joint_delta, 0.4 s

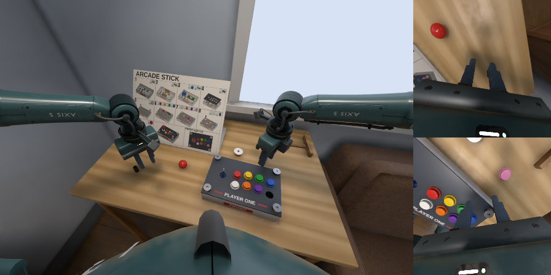R joints 99 44 -112 104 -88 74 18, 450 -193 94, 0 0 -100, 66 -75 0, 40. L joints 103 48 -117 110 -88 71 -81, 427 212 92, 0 -1 -100, -64 77 0, 27. Torso joints 362. Base. Camera 111 2 514, 72 2 -69, 3 -100 0

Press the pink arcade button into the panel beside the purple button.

R458461503332520483373500 L501500501501501501500500 T499 B500500500
